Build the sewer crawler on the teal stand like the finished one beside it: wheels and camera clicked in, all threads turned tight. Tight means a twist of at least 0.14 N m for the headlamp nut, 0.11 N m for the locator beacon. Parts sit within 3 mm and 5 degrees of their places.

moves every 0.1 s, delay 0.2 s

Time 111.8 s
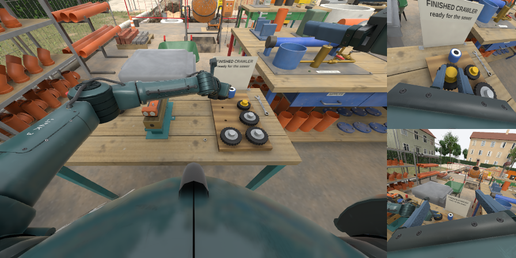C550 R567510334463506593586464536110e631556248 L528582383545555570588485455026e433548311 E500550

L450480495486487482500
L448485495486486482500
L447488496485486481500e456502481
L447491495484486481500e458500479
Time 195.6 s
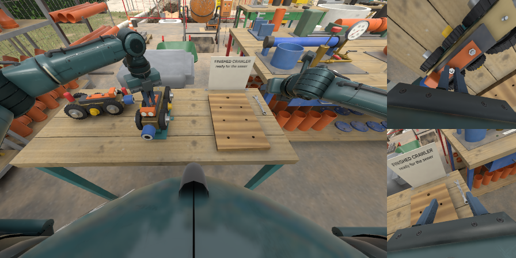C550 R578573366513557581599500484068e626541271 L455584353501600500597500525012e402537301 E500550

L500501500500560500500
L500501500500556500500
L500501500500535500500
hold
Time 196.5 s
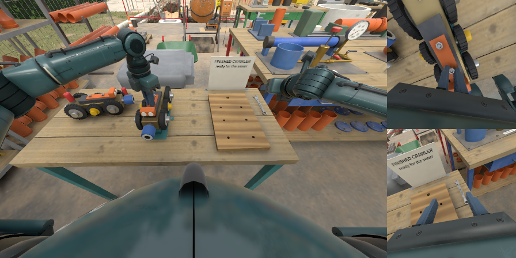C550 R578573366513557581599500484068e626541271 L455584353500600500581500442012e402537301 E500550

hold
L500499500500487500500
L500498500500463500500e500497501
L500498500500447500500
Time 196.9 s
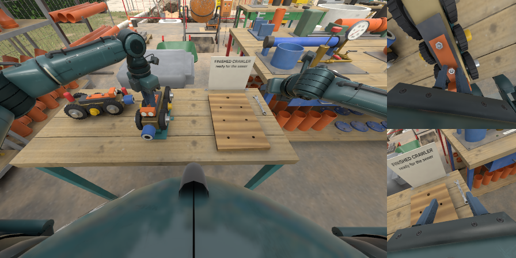C550 R578573366513557581599500484068e626541271 L455585353500600500586500448021e402537301 E500550

L500498500500443500500
L500499500500442500500e500499501
L500500500500442500500
L500500500500442501500
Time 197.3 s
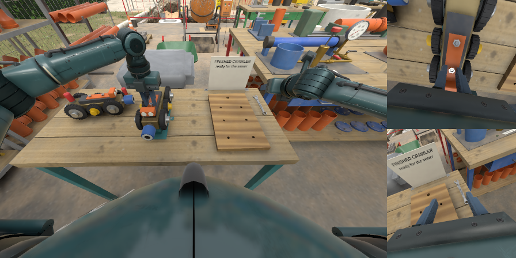C550 R578573366513557581599500484068e626541271 L455584353501600500599500517021e402537301 E500550

L500500500500442501500e501500501
L501500500500442500500
L500500500501442500500
L500500500500442500500e500498501
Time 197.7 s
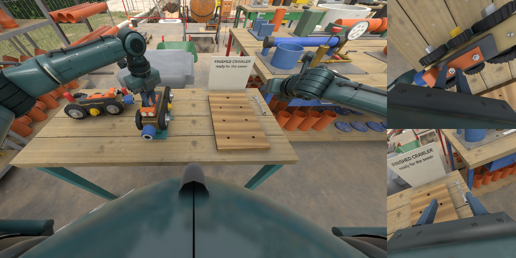C550 R578573366513557581599500484068e626541271 L455584353500600500550500586021e402537301 E500550

L500500500500442500500
L500500500500442500500
L500500500500442500500
L500500500500442500500e500498501
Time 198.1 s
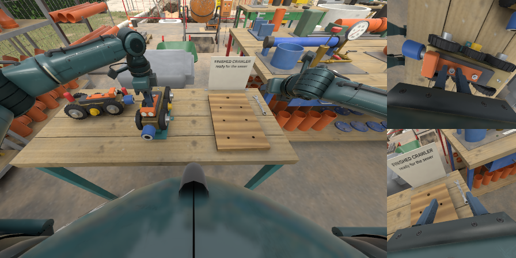C550 R578573366513557581599500484068e626541271 L455584353500600500466500594021e402537301 E500550

L500501500500442500500
L500500500500442500500
L500500500500442500500
L500500500500442500500e499498500
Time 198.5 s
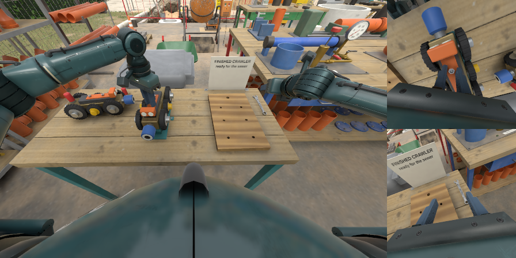C550 R578573366513557581599500484068e626541271 L455584353500600500403500524021e402537301 E500550

L500500500500442500500
L500500500500442500500
L500500500500442500500
L500500500500442500500e499498500
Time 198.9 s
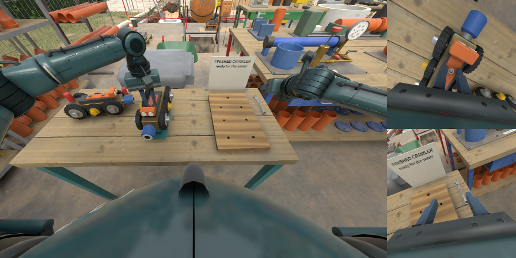C550 R578573366513557581599500484068e626541271 L455584353500600500413500450021e402537301 E500550

L500500500500442501500
L500500500500455501479
L500500500501478500500
hold
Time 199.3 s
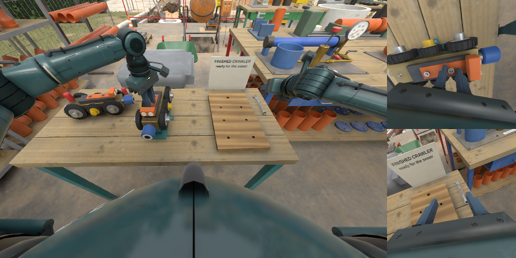C550 R578573366513557581599500484068e626541271 L455584353500600499485499401019e402537301 E500550

L500500499500499500500
hold
hold
L500500499499514500500
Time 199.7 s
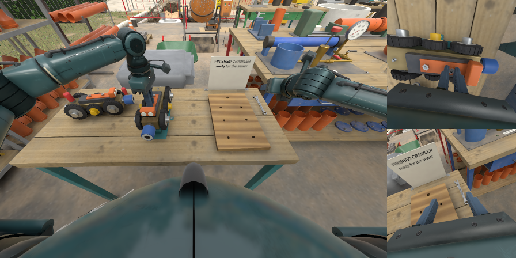C550 R578573366513557581599500484068e626541271 L455584353500600500491500400012e402537301 E500550

L500500499499537500500
L500500499500553500500
L500500499499558500500e500499500
L500500499499558500500
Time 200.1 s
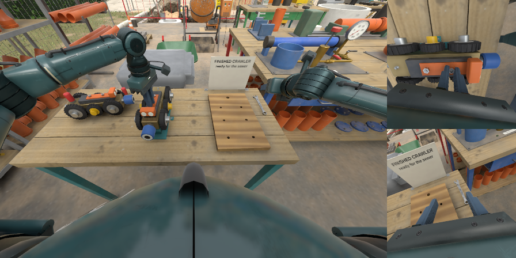C550 R578573366513557581599500484068e626541270 L455584353500600500447500415012e402537301 E500550

L500500499499559500500
L500500499499559500500e499497500
L500500499500558500500
L500500499500558500500
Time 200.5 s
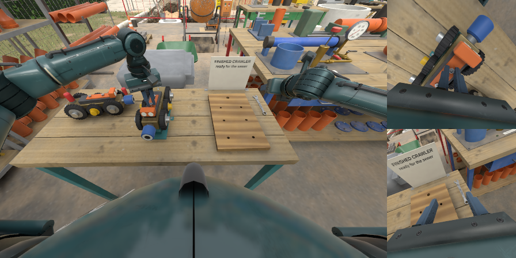C550 R578573366513557581599500484068e626541270 L455584353500600500403500476012e402537301 E500550

L500500499499559500500
L500500499499558501500
L500500499500558500500e500497501
L500500499499559500500
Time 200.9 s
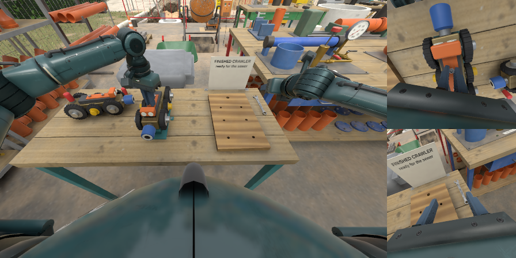C550 R578573366513557581599500484068e626541270 L455584353500600500419500559012e402537301 E500550

L500500499499559500500
L500500499500558500500
L500500499500558500500e500498501
L500500499499558500500
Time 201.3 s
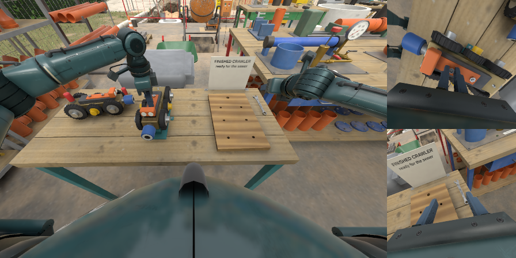C550 R578573366513557581599500484068e626541270 L455584353500600500505500600012e402537301 E500550

L500500499500558500500
L500500499500559500500
L500500499499559500500e500498501
L500500499499558500500
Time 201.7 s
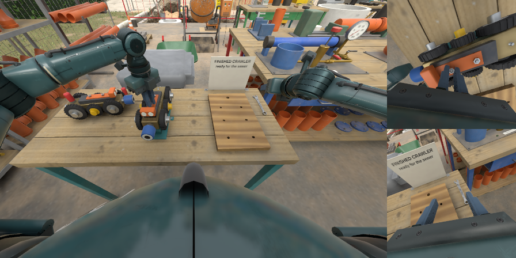C550 R578573366513557581599500484068e626541270 L455584353500600500573500569012e402537301 E500550

L500500499500558500500
L500500499500559500500
L500500499500559500500e500498501
L500500499500545500510
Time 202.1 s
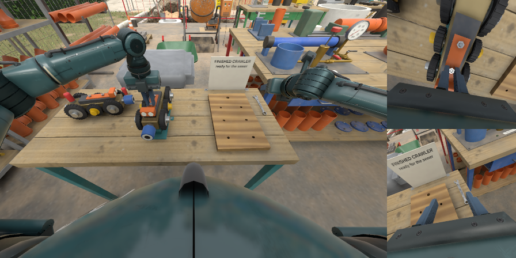C550 R578573366513557581599500484068e626541270 L455584353500600500597500477012e402537301 E500550

L500500499500522500509
hold
hold
hold
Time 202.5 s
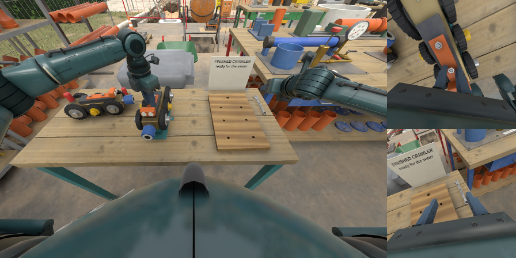C550 R578573366513557581599500484068e626541271 L455584353501600500580500440021e402537301 E500550

hold
L500500501500476500500
L500500501500451500500
L500500500500443500500e500498501
L500500500500442500500
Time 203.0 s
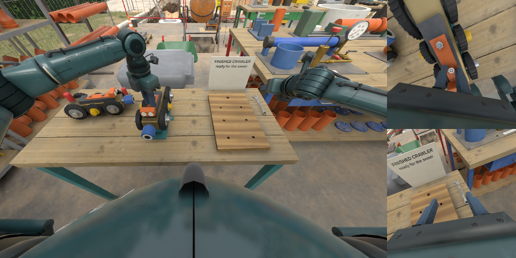C550 R578573366513557581599500484068e626541271 L455584353500600500596500471021e402537301 E500550

L500500500500442500500
L500500500500442500500
L500500500500442500500e500498501
L500500500500442500500
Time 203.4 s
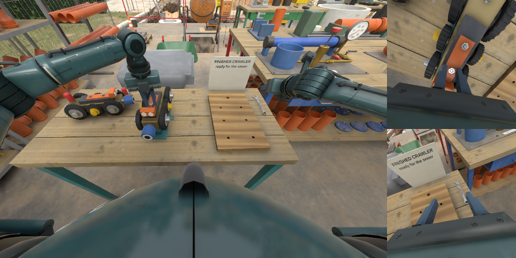C550 R578573366513557581599500484068e626541271 L455585353500600500589500545021e402537301 E500550

L500500500500442500500
L500500500500442500500
L500500500500442500500e500498501
L500500500500442500500
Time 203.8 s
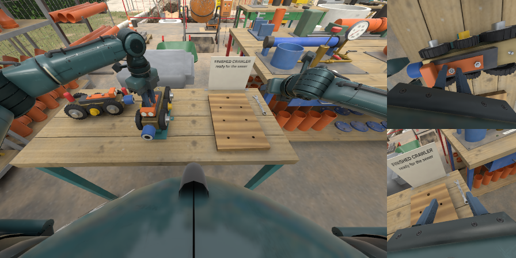C550 R578573366513557581599500484068e626541271 L455584353500600500523500597021e402537301 E500550

L500500500500442500500
L500500500500442500500
L500500500500442500500e499498500
L500500500500442500500
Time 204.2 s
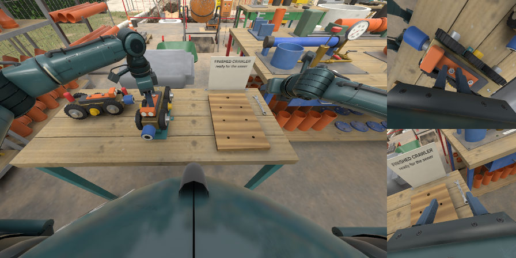C550 R578573366513557581599500484068e626541271 L455584353500600500440500580021e402537301 E500550

L500500500500442500500
L500500500500442500500
L500500500500442500500e499498500
L500500500500442500500
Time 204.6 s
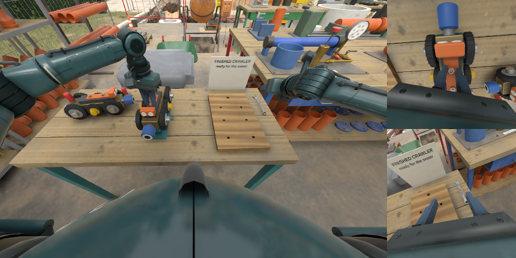C550 R578573366513557581599500484068e626541271 L455584353500600500400500506021e402537301 E500550

L500500500500442500500
L500500500500442500500
L500500500500442500500
L500500500500446500479e499497500
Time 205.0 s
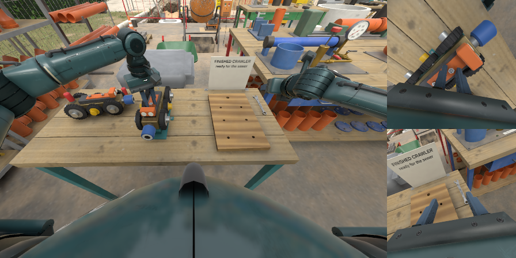C550 R578573366513557581599500484068e626541271 L455584353500600500440500420021e402537301 E500550

L500500500500466500500
L500500500500487500500
hold
L500500499500504500500
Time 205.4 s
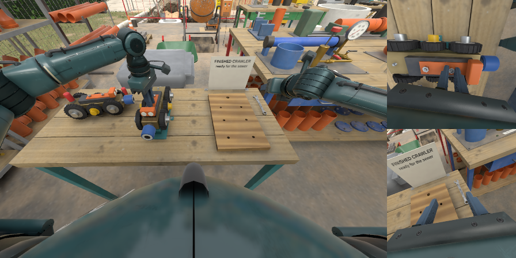C550 R578573366513557581599500484068e626541271 L455584353501600499488500401012e402537301 E500550

L500500499500525500500
L500500499500547500500
L500500499500556500500
L500500499500558500500
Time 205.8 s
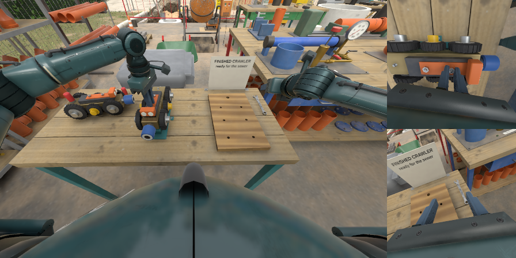C550 R578573366513557581599500484068e626541270 L455584353501600500464500407012e402537301 E500550

L500500499500559500500e499497500
L500500499500559500500
L500500499500559500500
L500500499500559500500
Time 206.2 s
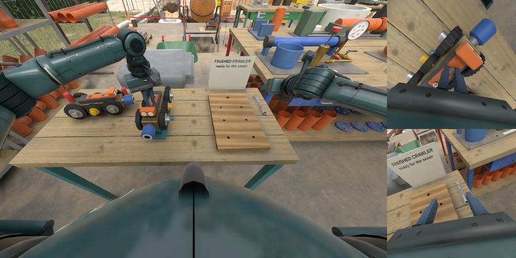C550 R578573366513557581599500484068e626541270 L455584353501600500406500467012e402537301 E500550

L500500499500559500500e500497501
L500500499500559500500
L500500499500559500500
L500500499499559501500
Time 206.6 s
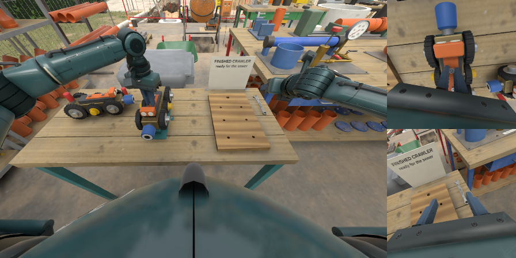C550 R578573366513557581599500484068e626541270 L455584353501600500414500551012e402537301 E500550

L500500499499559500500
L500500499500558500500e499498500
L499500499500558500500
L500500499500558500500
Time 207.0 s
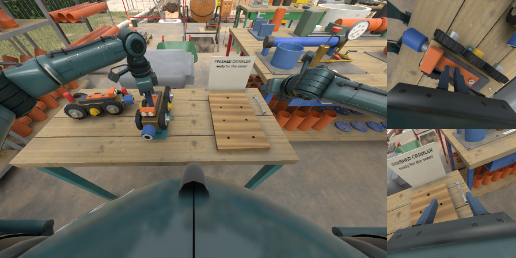C550 R578573366513557581599500484068e626541270 L455584353500600500495500600012e402537301 E500550

L500500499500558500500
L500500500500558500500e499498500
L500500500500558500500
L500500500500558500500
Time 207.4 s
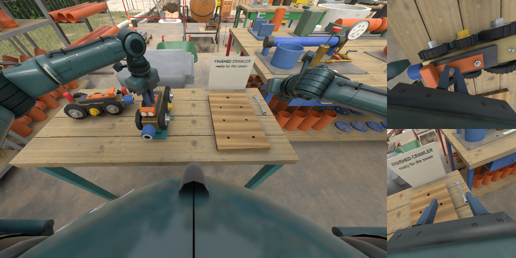C550 R578573366513557581599500484068e626541270 L455584353500600500565500576012e402537301 E500550

L500500499500558500500
L500500499500558500500e499498500
L500500500500558500500
L500500500500555500510
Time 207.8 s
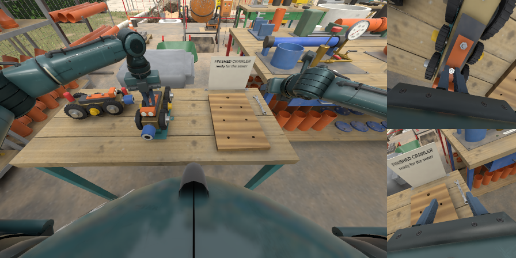C550 R578573366513557581599500484068e626541270 L455584353501600500600499499012e402537301 E500550

L500500500500534500509
L500500500500512500500
hold
hold
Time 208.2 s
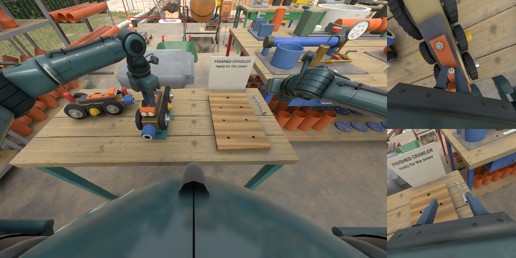C550 R578573366513557581599500484068e626541271 L455585353501600500580500440021e402537301 E500550

hold
L500500500500476500500
L500500500500451500500e500497501
L500500500500442500500
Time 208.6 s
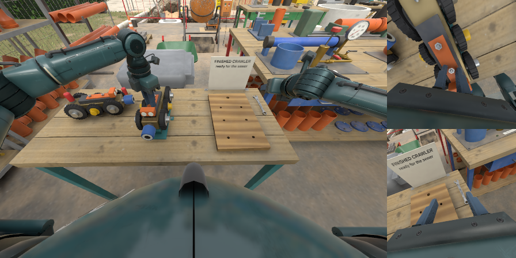C550 R578573366513557581599500484068e626541271 L455585353501600500592500461021e402537301 E500550

L500500500500442500500
L499500500500442500500
L500500500500442500500e500498501
L500500500500442500500
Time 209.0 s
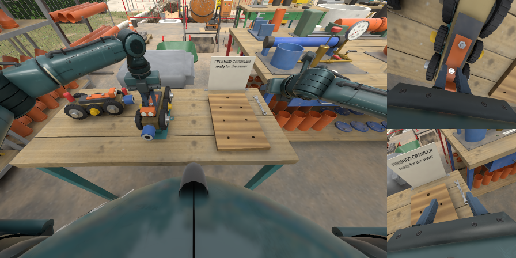C550 R578573366513557581599500484068e626541271 L455585353501600500594499535021e402537301 E500550

L500500500500442500500
L500500500500442500500
L500500500500442500500e500498501
L500500499500442500500
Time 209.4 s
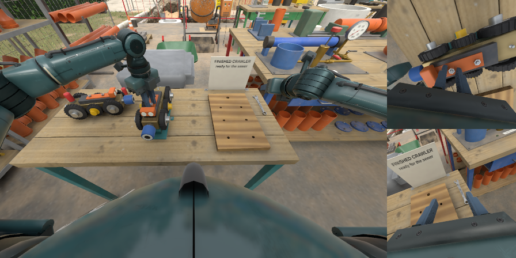C550 R578573366513557581599500484068e626541271 L455585353500600500533500594021e402537301 E500550

L500500500500442500500
L500500500500442500500
L500500500500442500500e501499501
L500500500500442500500
